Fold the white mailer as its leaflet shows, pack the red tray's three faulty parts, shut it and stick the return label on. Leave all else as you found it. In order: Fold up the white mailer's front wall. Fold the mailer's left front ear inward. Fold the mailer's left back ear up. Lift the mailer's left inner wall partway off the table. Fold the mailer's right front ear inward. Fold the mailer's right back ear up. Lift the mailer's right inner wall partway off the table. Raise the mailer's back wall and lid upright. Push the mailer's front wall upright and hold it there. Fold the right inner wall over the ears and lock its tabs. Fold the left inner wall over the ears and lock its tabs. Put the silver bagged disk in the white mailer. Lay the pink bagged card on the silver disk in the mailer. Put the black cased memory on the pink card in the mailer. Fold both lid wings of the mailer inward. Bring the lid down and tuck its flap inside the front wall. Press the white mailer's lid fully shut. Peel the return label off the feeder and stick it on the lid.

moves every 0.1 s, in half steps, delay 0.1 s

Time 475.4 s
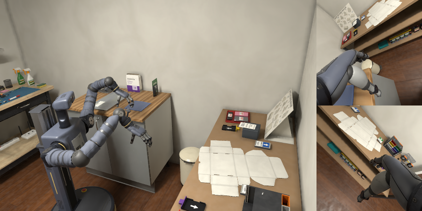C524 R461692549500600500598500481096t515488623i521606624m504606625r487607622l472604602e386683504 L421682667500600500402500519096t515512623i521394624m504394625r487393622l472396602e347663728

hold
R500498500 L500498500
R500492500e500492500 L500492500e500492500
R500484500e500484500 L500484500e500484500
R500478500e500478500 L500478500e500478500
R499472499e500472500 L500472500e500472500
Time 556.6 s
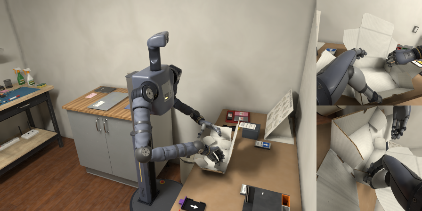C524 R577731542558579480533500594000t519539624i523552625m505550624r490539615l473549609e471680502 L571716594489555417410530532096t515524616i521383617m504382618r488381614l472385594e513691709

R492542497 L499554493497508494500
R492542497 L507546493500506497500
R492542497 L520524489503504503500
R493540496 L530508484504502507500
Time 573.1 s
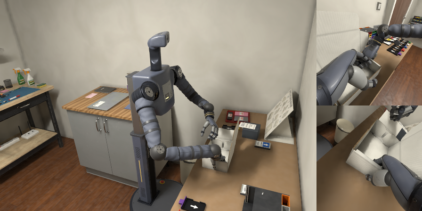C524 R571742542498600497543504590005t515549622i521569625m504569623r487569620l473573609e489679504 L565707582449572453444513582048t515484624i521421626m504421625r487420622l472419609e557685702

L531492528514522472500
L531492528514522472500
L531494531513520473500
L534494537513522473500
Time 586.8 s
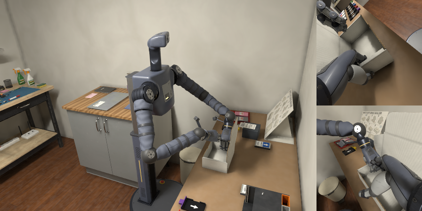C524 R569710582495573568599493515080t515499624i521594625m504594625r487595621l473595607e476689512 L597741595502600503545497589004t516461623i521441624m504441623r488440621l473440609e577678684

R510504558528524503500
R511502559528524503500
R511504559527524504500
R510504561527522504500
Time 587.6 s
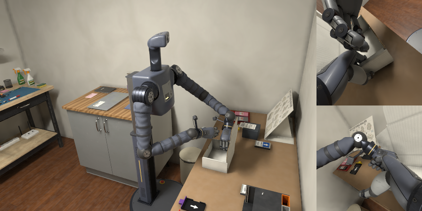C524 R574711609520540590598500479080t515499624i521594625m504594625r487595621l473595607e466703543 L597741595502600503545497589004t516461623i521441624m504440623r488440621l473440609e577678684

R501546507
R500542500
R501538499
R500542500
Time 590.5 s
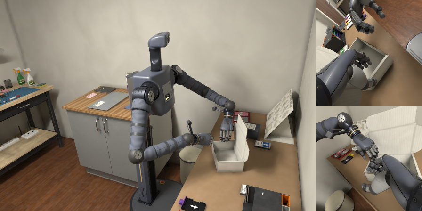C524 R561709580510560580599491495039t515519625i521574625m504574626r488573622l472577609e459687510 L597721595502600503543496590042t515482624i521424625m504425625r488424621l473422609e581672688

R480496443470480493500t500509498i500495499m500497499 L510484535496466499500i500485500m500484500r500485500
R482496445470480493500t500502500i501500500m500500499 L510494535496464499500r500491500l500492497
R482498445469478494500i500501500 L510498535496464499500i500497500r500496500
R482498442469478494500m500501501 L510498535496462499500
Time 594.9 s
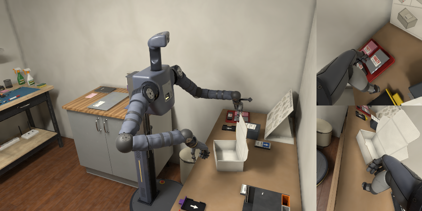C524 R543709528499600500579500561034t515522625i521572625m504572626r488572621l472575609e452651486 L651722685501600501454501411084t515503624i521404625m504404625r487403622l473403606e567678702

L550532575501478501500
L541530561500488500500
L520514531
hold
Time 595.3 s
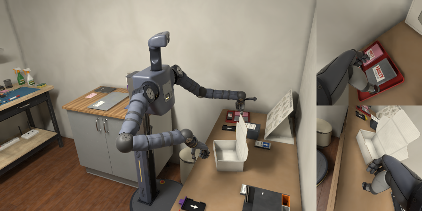C524 R543709528499600500579501561034t515522625i521572625m504572626r488572621l472575609e452651486 L660728698499600500468500405084t515503624i521404625m504404625r487403622l473403606e573675696

L499498499
hold
hold
hold
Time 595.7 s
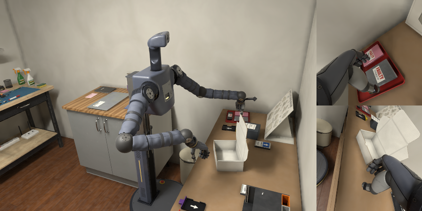C524 R543709528499600500579500561034t515522625i521572625m504572626r488572621l472575609e452651486 L660728698500600501468501405084t515503624i521404625m504404625r487403622l473403606e573675696

R497498503
hold
R497498500
hold
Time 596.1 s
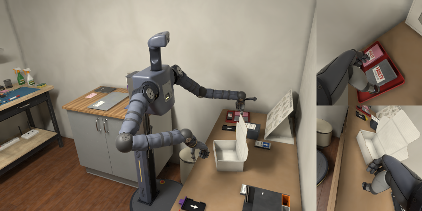C524 R543709528499600500579501561034t515522625i521572625m504572626r488572621l472575609e451650486 L660728698500600501468501405084t515503624i521404625m504404625r487403622l473403606e573675696

hold
L500504500
L503522500
L506542497
L504546496
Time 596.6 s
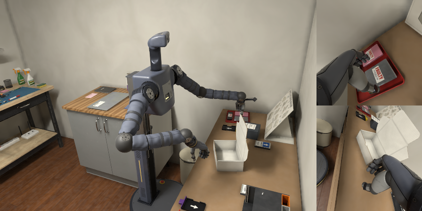C524 R543709528499600500579501561034t515522625i521572625m504572626r488572621l472575609e451650486 L660729698500600501468501405084t515503624i521404625m504404625r487403622l473403606e574676695

L503542497
L501536499
L500530500
L500518500
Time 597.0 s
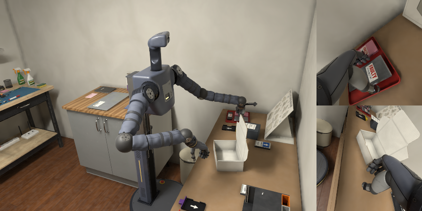C524 R543709528499600500579501561034t515522625i521572625m504572626r488572621l472575609e451650486 L661740698499600501468501405084t515503624i521404625m504404625r487403622l473403606e574677691

hold
Lt501499500
R501500501 Lt500494500i500505500m500505500r500504500l500503501
Lt501493500i500506500r500505500l500504502
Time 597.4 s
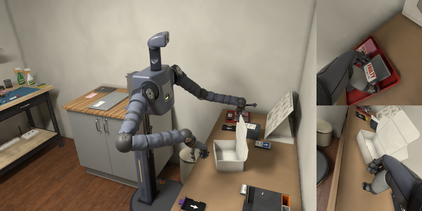C524 R543709528499600500579500561034t515522625i521572625m504572626r488572621l472575609e451650486 L661741698500600500468500405084t514503624i521404625m504404625r487403622l473403606e575677690

Lt501492501i500506500m500505500r500505500l500503501
Lt501492501i500499500m500499500r500505500l500506502
Lt500495500i499502500m500501500r500507500l500506502
Lt500490500i499506500m500503500r500501500
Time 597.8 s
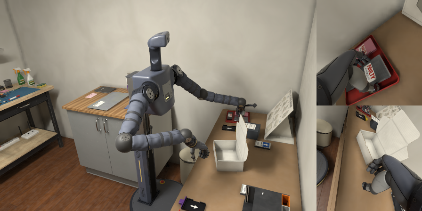C524 R543709528499600500579500561034t515522625i521572625m504572626r488572621l472575609e451650486 L661742697500600500467500405076t515499624i521408625m504408625r487409621l473409608e575678690

Lt501484500i500509500m500505500r500502500
Lt501482501r500502500
Lt501481500i500509500m500505500l500502500
Lr500503500
Lt500482500
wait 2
L500474500e499492518
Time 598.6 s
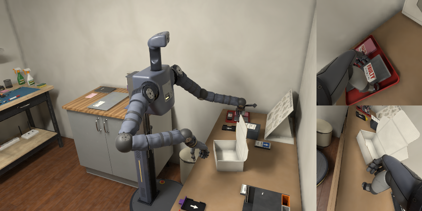C524 R543708528499600500579500561034t515522625i521572625m504572626r488572621l472575609e451650486 L661742698500600501467500405073t515498624i521410625m504409625r487409621l473414609e575678690

L500446497
L496430482500502500500
L487428459500506500500
L476438436500508500500
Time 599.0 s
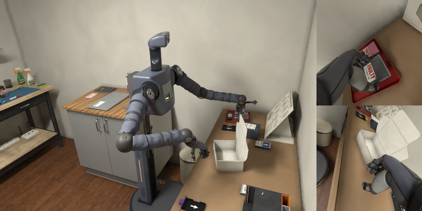C524 R543708528499600500579501561034t515522625i521572625m504572626r488572621l472575609e451650486 L660733696500600501467501406073t515498624i521410625m504409625r487409621l473414609e574676694

L465450422500512500500
L448464419500520500500
L432474426500524500500
L421482432500528500500e460514531
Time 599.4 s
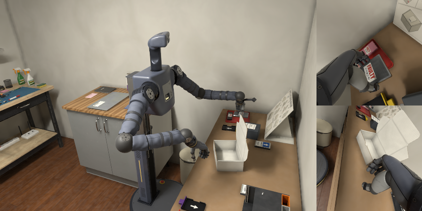C524 R543709528499600500579501561034t515522625i521572625m504572626r488572621l472575609e451650486 L654722683500600501460501408073t515498624i521410625m504409625r487409621l473414609e570678696

L417486436500530500500e460510534
L415490435500532500500e463508528
L417492434500532500500e467510521
L419490431500532500500e473510513
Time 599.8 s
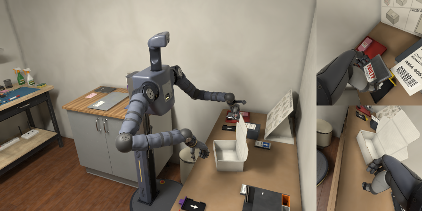C524 R543708528499600500579501561034t515522625i521572625m504572626r488572621l472575609e451650486 L635719666502600501439502421073t515498624i521410625m504409625r487409621l473414609e562681703

L422490428500532500500e480510503
L428492422500532500500e489512494
L433494419500534500500
L442494414500536500500
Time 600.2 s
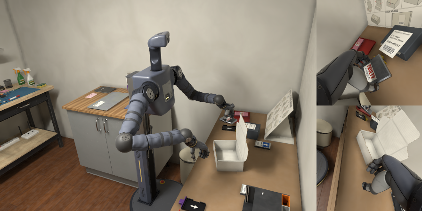C524 R543708528499600500579501561034t515522625i521572625m504572626r488572621l472575609e451650486 L620717653503600501424503435073t515498624i521410625m504409625r487409621l473414609e558683704

L446496410500536500500
L453496405500534500500t499482500r501503500
L459498402500534500500e516516450
L463498401500536500500
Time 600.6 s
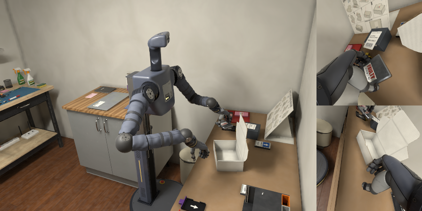C524 R543708528499600500579501561034t515522625i521572625m504572626r488572621l472575609e451651486 L606716631504600501408504460073t515498624i521410625m504409625r487409621l473414609e558688696

L469498401500536500500
L473500400500534500500
L477498398500530500500
L482498397500528500500e520506426
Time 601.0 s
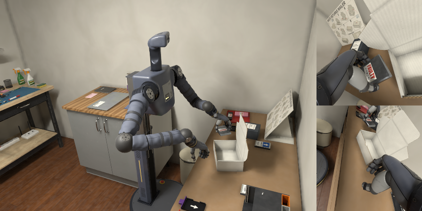C524 R543709528499600500579501561034t515522625i521572625m504572626r488572621l472575609e451650486 L600716612504600501402504483073t515498624i521410625m504409625r488409621l473414609e561691683

L489498395499526499500e521500425
L493500397499522499500e516498422
L493504397499518501500e510496419
L496516397499512501500
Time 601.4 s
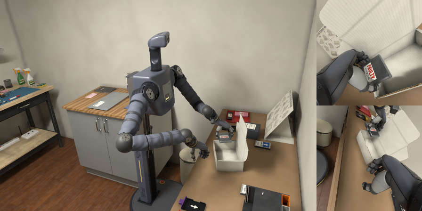C524 R543709528499600500579501561034t515522625i521572625m504572626r488572621l472575609e451651486 L596716590505600500400505503073t515498624i521410625m504409625r488409621l473414609e565692666

L497524407500508500500
L499516445
L500504483
hold
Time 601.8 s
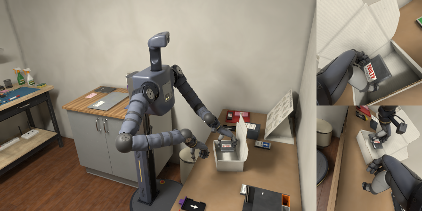C524 R543709528499600500579500561034t515522625i521572625m504572626r488572621l472575609e451650486 L595720568504600501401504512073t515498624i521410625m504409625r488409621l473414609e564691650

hold
hold
hold
hold
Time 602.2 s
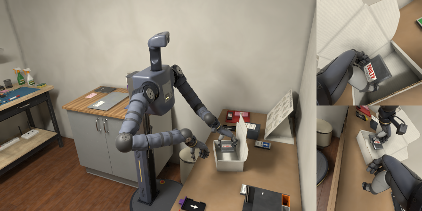C524 R543708528499600500579501561034t515522625i521572625m504572626r488572621l472575609e451650486 L595720568505600500401505512073t515498624i521410625m504409625r488409621l473414609e564691650

L499498501
hold
hold
hold
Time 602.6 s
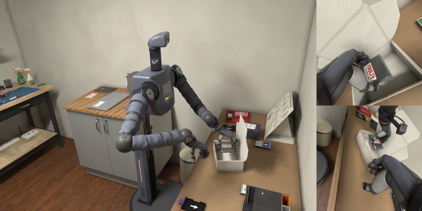C524 R543709528499600500579500561034t515522625i521572625m504572626r488572621l472575609e451650486 L595720568505600500401505512073t515498624i521410625m504409625r488409621l473414609e564691651

hold
L501528499499500501500
L501558499499500504500
L501572499500500506500
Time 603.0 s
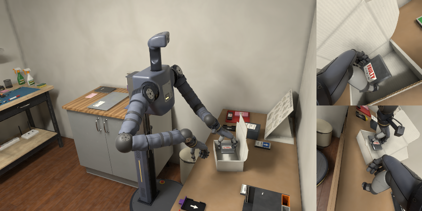C524 R543709528499600500579500561034t515522625i521572625m504572626r488572621l472575609e451650486 L595724568504600499401504512073t515498624i521410625m504409625r488409621l473414609e564692651

L500568497500500506500e489506500
L500552497e494504500
L500536500
L499528501
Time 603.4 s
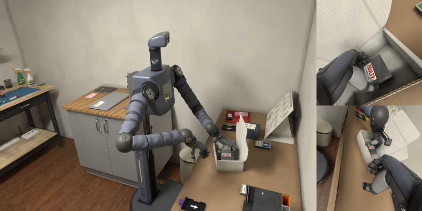C524 R543709528499600500579500561034t515522625i521572625m504572626r488572621l472575609e451650486 L595738567500600500401500512073t515498624i521410625m504409625r488409621l473414609e561693652

L499526501t500487500i500507501m500504500r499502500
L500516500t500496500i500502500m500501500r500501500
Lt500501500i500499500m500499500r500499500l500499500
Lt500502500i500498500m500498500r501498500l500498500
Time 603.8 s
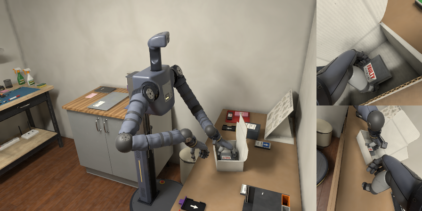C524 R543708528499600500579500561034t515522625i521572625m504572626r488572621l472575609e451650486 L595742568500600499401501512075t515499624i521409625m504408625r487409621l473414609e559694652

Lt500503500i500497500m500496500r500496500l500496500
Lt500504500i500496500m500495500r500495500l500496499
Lt500503500i500495500m500497500l500492497
Lt500501500i500497500
L499492501i500499500l499493497
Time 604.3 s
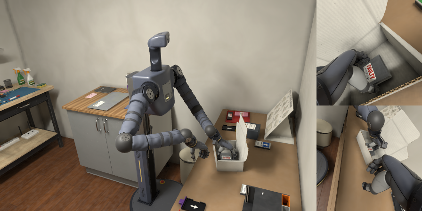C524 R543709528499600500579500561034t515522625i521572625m504572626r488572621l472575609e451650486 L595742567501600499401501512083t515503624i521405625m504404625r488404621l473411609e559694652

L499454501
L499412501i500501500
L497392503e527482490
L496398510501498501500t501498500i500502500r500503500l499499500e530480493
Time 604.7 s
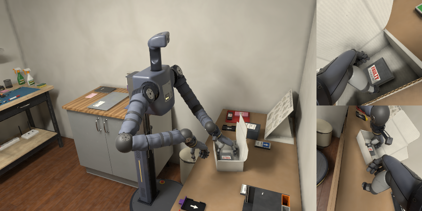C524 R543709528499600500579500561034t515522625i521572625m504572626r488572621l472575609e451650486 L595732568501600499401501512084t515503624i521403625m504404625r488403621l473406607e561693651

L500426542501492499500t501493501i500504501m500502500
L503458579500488497500t500498500i500502500r500502500
L506482602500486497500i500501500m500502500
L506496610500484497500
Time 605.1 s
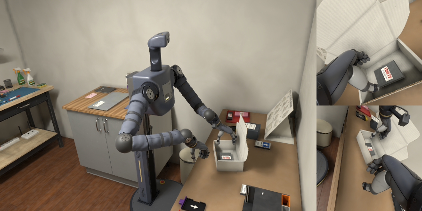C524 R543709528499600501579500561034t515522625i521572625m504572626r488572621l472575609e451651486 L595716576502600499400502507078t515499624i521407626m504405625r488406621l472405607e565691656

L507502609499482496500e489500593
L509504607497480497500e489494593
L516504606499476499500
L521502606499472499500
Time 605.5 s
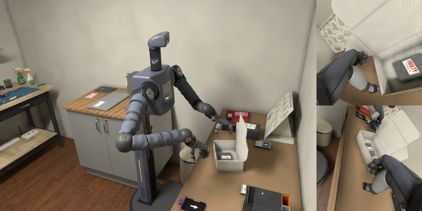C524 R543709528499600500579500561034t515522625i521572625m504572626r488572621l472575609e451650486 L597715600505600498400505493079t515501624i521406625m504406625r488406621l472405607e563692677

L527500603499470499500
L533500603499466499500e484480566
L535502603499464499500e487476564
L538502600497464500500
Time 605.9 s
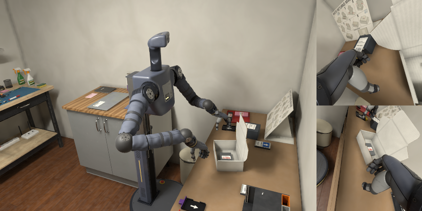C524 R543708528499600500579500561034t515522625i521572625m504572626r488572621l472575609e451650486 L603716623506600498405505470079t515501624i521406625m504406625r488406621l472405607e558689693

L542502599497466500500
L547502598500468500500
L552504595500470500500e494474542
L558504592499470499500e499472535
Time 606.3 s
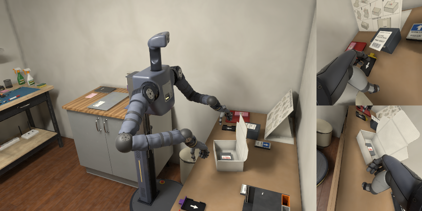C524 R543709528499600500579500561034t515522625i521572625m504572626r488572621l472575609e451650486 L611716642507600497414504450079t515501624i521406625m504406625r488406621l472405607e555684706

L564506586499472499500e501476527
L567506583499474499500e504480518
L568506582499476499500e510484513
L572506581499476499500e514486506
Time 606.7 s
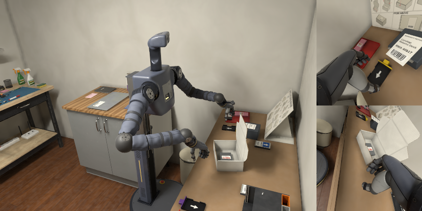C524 R543708528499600500579500561034t515522625i521572625m504572626r488572621l472575609e451650486 L624717662507600497427504432079t515501624i521406625m504406625r488406621l472405607e555679712

L574508579499476499500e518488499
L574508579499478499500
L572508578499478499500
L571506579499476499500
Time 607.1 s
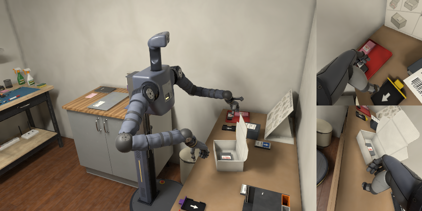C524 R543708528499600500579500561034t515522625i521572625m504572626r488572621l472575609e451650486 L642719682508600497442502419079t515501624i521406625m504406625r488406621l472405607e559676712

L571508579499476499500
L571510579500478500500
L565514582500480500500
L558520586499484499500
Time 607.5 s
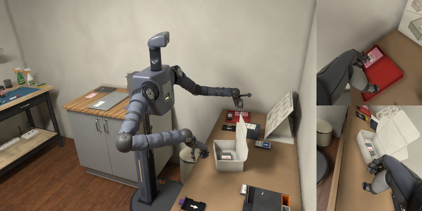C524 R543708528499600500579500561034t515522625i521572625m504572626r488572621l472575609e451650486 L658721699509600497457501410079t515501624i521406625m504406625r488406621l472405607e567674707

L544530592500486497500
L528536588501490499500
L514524554
L506508517
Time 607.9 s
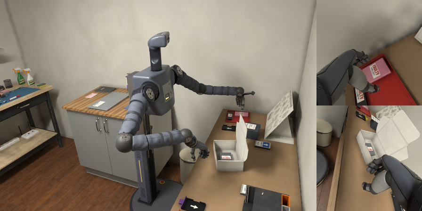C524 R543709528499600500579500561034t515522625i521572625m504572626r488572621l472575609e451650486 L668727718509600497467500406079t515501624i521406625m504406625r488406621l472405607e574670702

hold
hold
hold
L500500500
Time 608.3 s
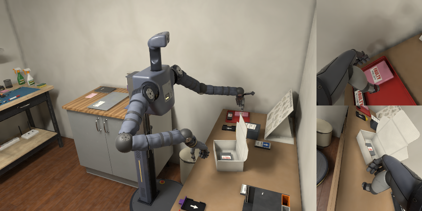C524 R543709528499600500579500561034t515522625i521572625m504572626r488572621l472575609e451650486 L669728721510600497467501406079t515501624i521406625m504406625r488406621l472405607e575670702

L500512500
L500534500
L499546499
L499544499
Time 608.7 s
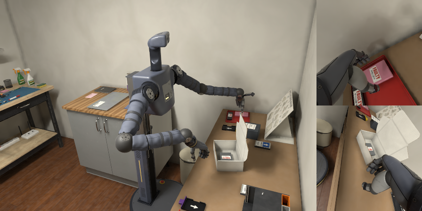C524 R543708528499600500579500561034t515522625i521572625m504572626r488572621l472575609e451650486 L669732721509600497467501406079t515501624i521406625m504406625r488406621l472405607e575671700

L500538500
L499534501
L500526500
L500512500
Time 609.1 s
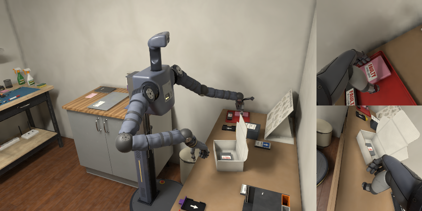C524 R543708528499600500579500561034t515522625i521572625m504572626r488572621l472575609e451650486 L668740721509600497467501406079t515501624i521406625m504406625r488406621l472405607e577672696

hold
hold
Lt500493500i500506500m500505500r500506500l500503501
hold
Lt500494500i500506500m500505500r500506500
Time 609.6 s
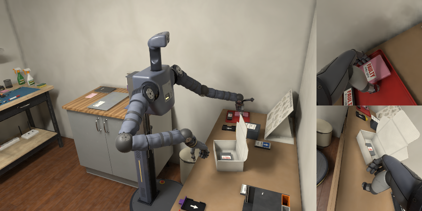C524 R543708528499600500579500561034t515522625i521572625m504572626r488572621l472575609e451650486 L668742721509600497467501406077t515499624i521407625m504407625r488407621l472405607e577672695

Lt500499500i500501500m500505500r500505500l500508501
Lm500505500r500501500l500509501
Lt500497500i500502500m500499500l500505501
Lt500490501i500504501m500499500r500501500
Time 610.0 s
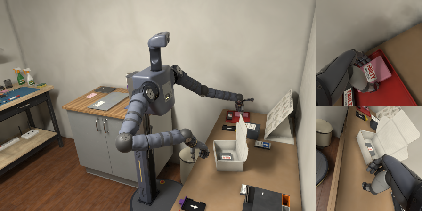C524 R543709528499600500579501561034t515522625i521572625m504572626r488572621l472575609e451650486 L668742721509600497467501406070t515497624i521411625m504412625r488412621l472412609e577672695

Lt500484500i500507500m500502499r500502500
Lt500483500i500508500m500504500
Li500509500m500505500r500503500
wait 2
L500472500e493494521
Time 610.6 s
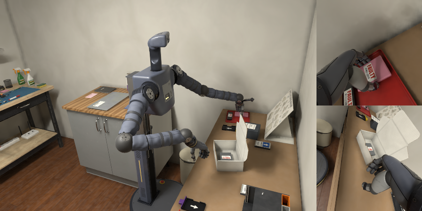C524 R543709528499600500579500561034t515522625i521572625m504572626r488572621l472575609e451650486 L668742721509600497467501406067t515494624i521412625m504412625r487412621l472415609e577672695

L499444496
L493432482500502500500
L489434460500504500500
L480442438500506500500
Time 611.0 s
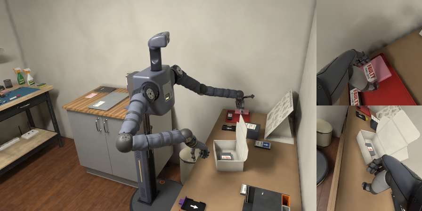C524 R543708528499600500579501561034t515522625i521572625m504572626r488572621l472575609e451651486 L668732719510599497467501406067t515494624i521412625m504412625r487412621l472415609e574671701

L469452421500510500500
L455466415501514501500
L442476417501518501500e465510527
L435486421501522501500e462508530
